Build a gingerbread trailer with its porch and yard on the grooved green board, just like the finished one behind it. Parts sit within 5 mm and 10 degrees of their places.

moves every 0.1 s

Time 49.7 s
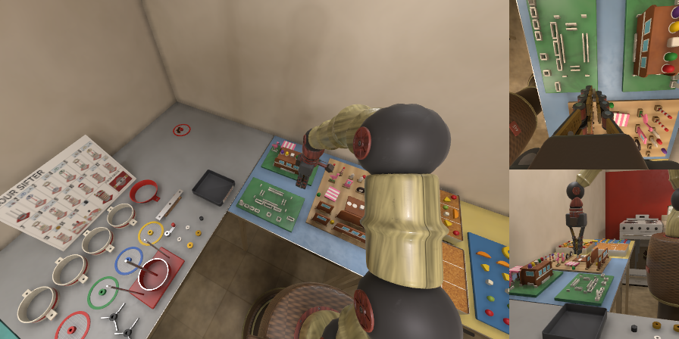C555 R548700371501600499543500590006e550556297

R444503488
R444504488
R444505487
R444505488
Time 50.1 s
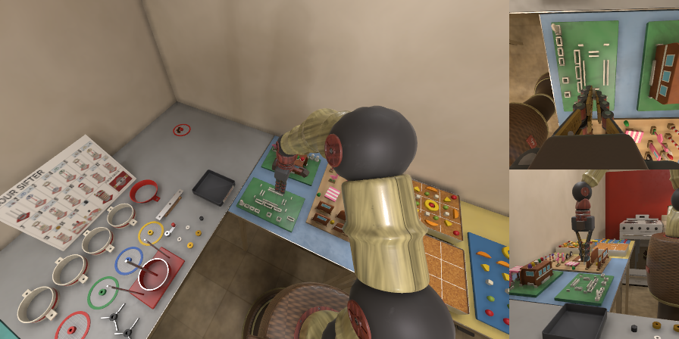C555 R528702366501600499543501590006e539556295

R445507488
R445509489
R446511488
R448514489500499501500
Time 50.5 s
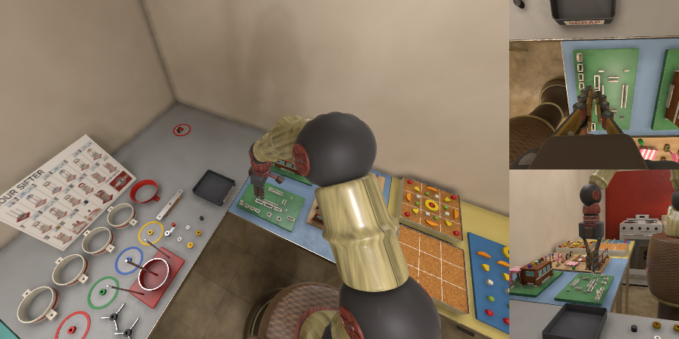C555 R506706362502600499542501591006e528559296

R452517490
R465522492
R479524495
R492521497
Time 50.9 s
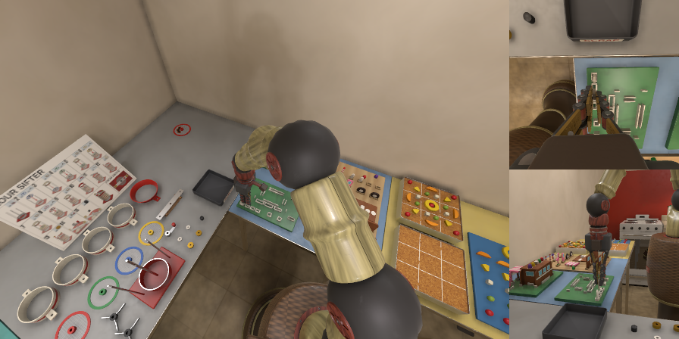C555 R491715358502600498542501591006e519565298

R498514500
R501506499
R501501499
hold
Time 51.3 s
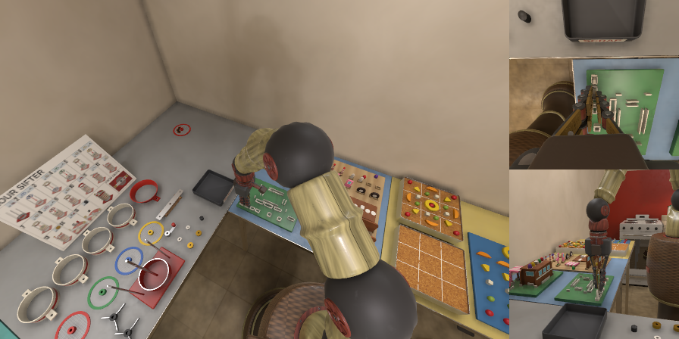C555 R490719358501600499542501591006e518567300

hold
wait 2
R503498499
hold
hold
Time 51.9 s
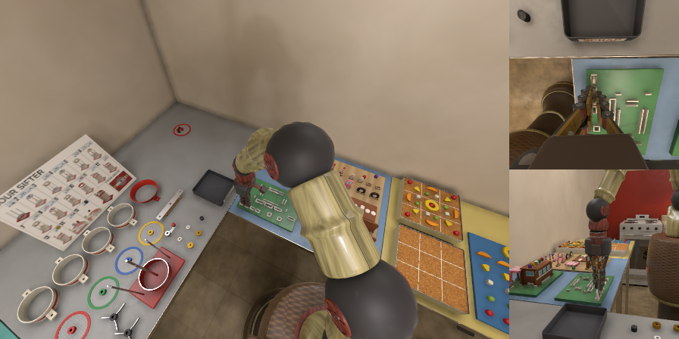C555 R490719359501600499542501591006e518567300

hold
R501499499
R501500499
R501501498
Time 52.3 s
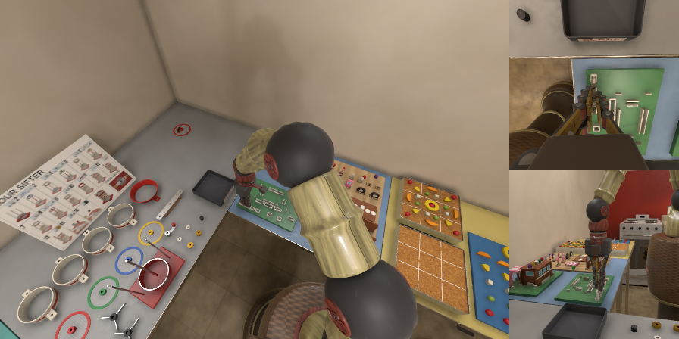C555 R490720359501600499542501591006e518567300

R501502498
R501503498
R501504499
R501504499
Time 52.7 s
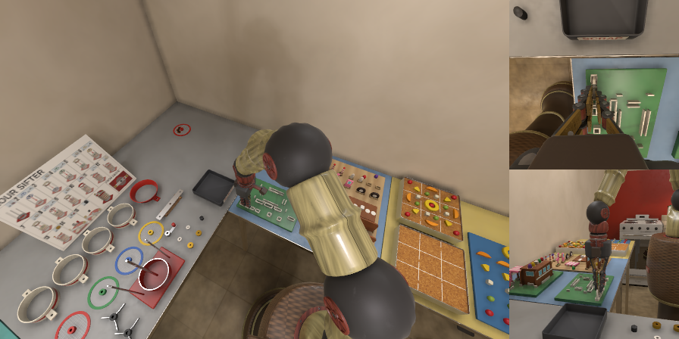C555 R490721358501600499542501591006e517568301

R501504499
R501503499
hold
hold
R500499499500501500510
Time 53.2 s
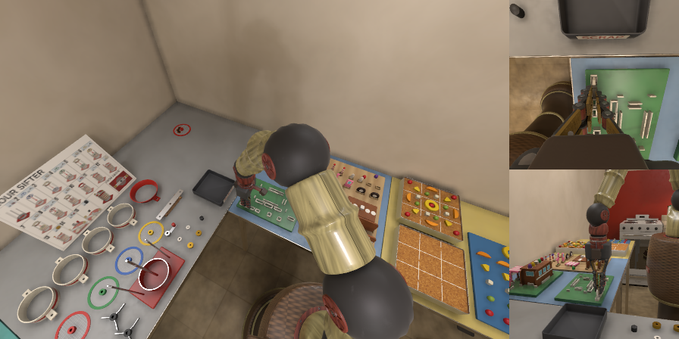C555 R491723358501600499542501591006e517569302

hold
hold
hold
hold
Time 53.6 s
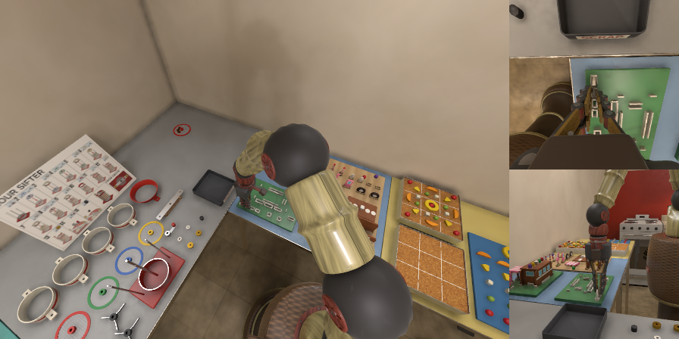C555 R490723358501600498543501590014e517570302

R501498499
hold
hold
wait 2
R501489499500500500504
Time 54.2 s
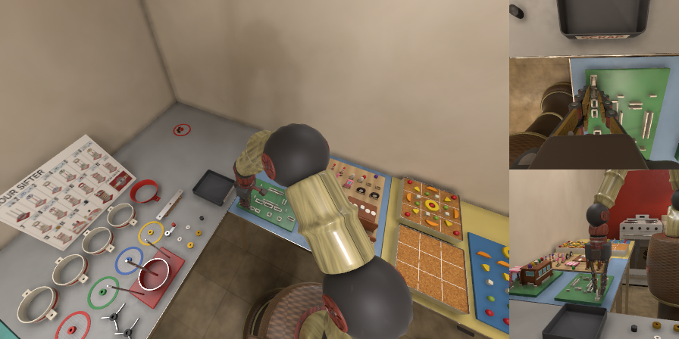C555 R491723358501600498542501591016e517570302

R502480499
R506469500
R513466501
R528469506
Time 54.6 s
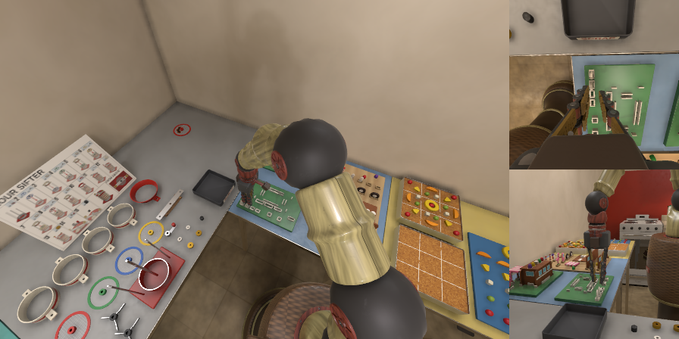C555 R494711359501600499543501591020e521563298

R543477509500500500500
R553484512
R556486514
R557489513500500500500
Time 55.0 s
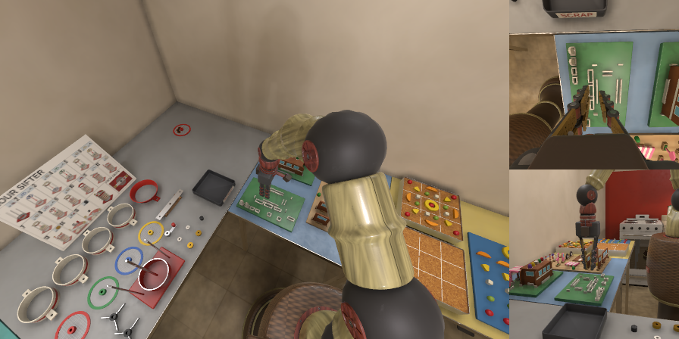C555 R515705365500600499543501590020e531559297

R556491513
R557492513
R557494513
R558495513
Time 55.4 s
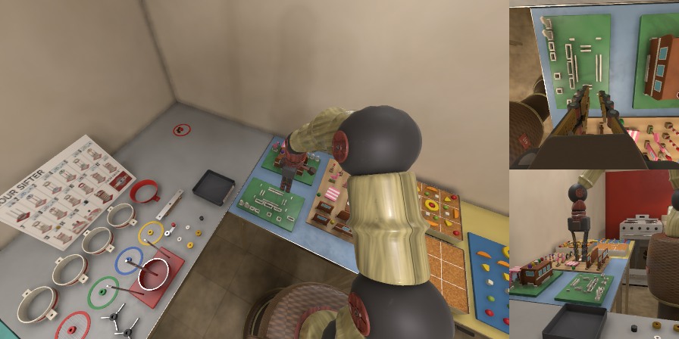C555 R538703371499600498543502590020e543558298

R557496513501501499500
R557496513
R557497512
R558497513
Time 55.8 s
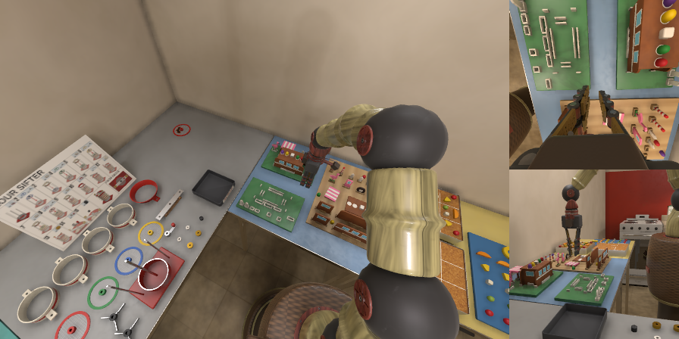C555 R561702376499600499543501590020e553560301

R558498513
R558499513
R557500513
R557501513
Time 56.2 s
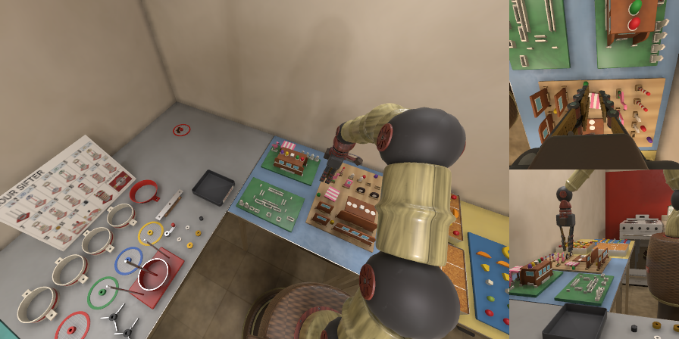C555 R584702382499600499543501590020e565564304

R557501513
R557502513
R557503513500501500500
R556505513
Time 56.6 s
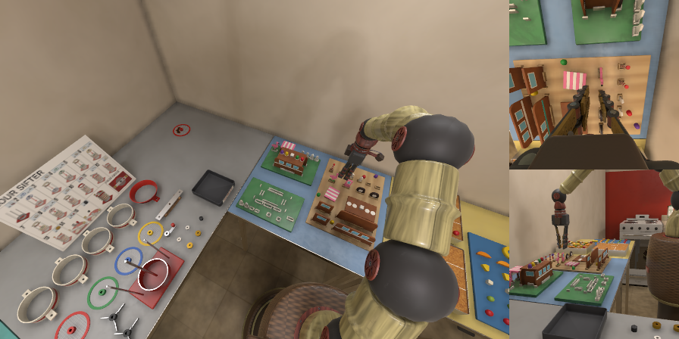C555 R607704388498600498544502590020e576571309

R556507513
R555508513
R552511511501500499500
R543515509
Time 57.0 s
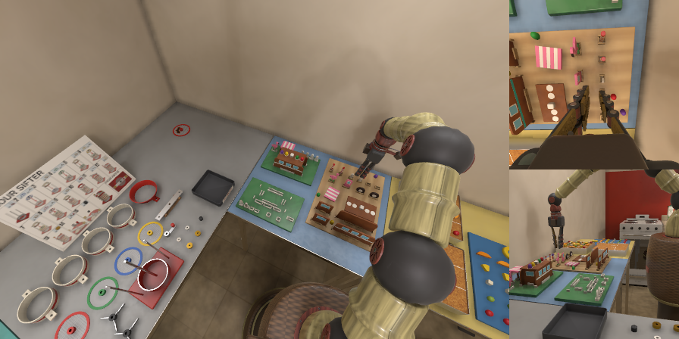C555 R629709393498600498544502590020e588582314

R532519507
R517517504
R504512501
R498505500
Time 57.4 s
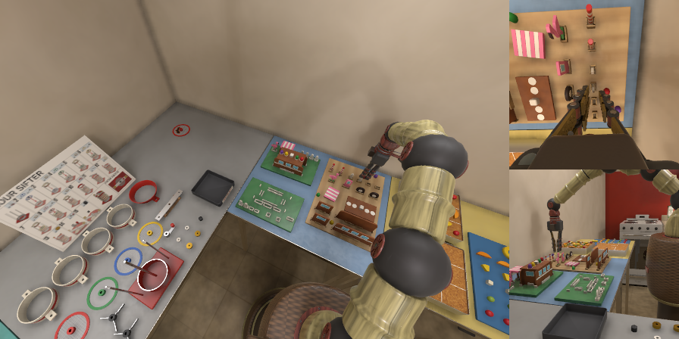C555 R635716395498600499544502590020e593590316

hold
Re501501506
hold
hold
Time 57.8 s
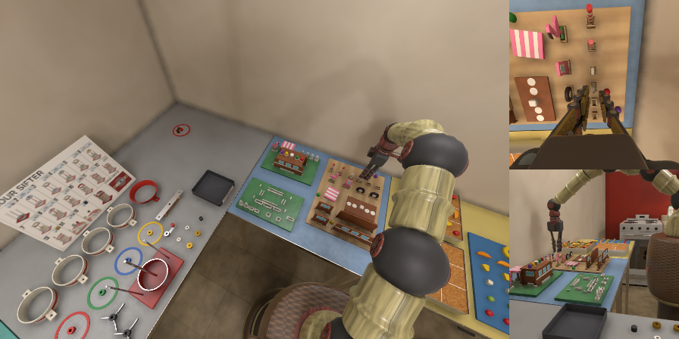C555 R635716395499600499544501590020e594590317

hold
hold
hold
R498498498
R497497498
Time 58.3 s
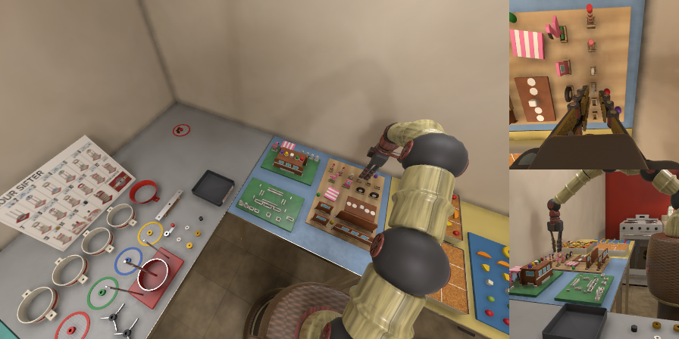C555 R635716395499600499544501590020e594589317

R497497499
hold
hold
hold
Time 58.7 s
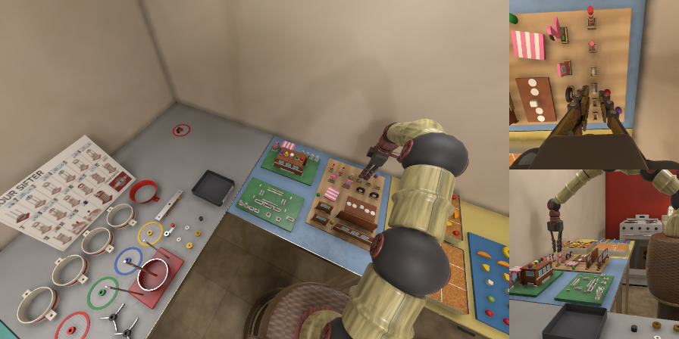C555 R635716395499600499544501590020e594589317

R499506499
R499514499
R498519498
R499516499
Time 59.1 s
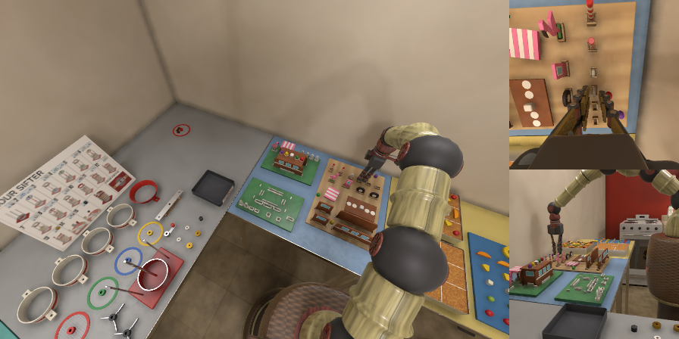C555 R635722395499600499544502590020e594592318

R499510499
hold
R499498499
R499498498500501500487
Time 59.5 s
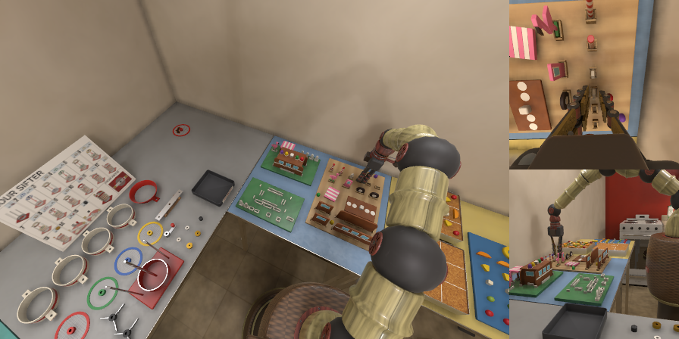C555 R635724395499600499544501590020e594594319

hold
R499498499
hold
hold
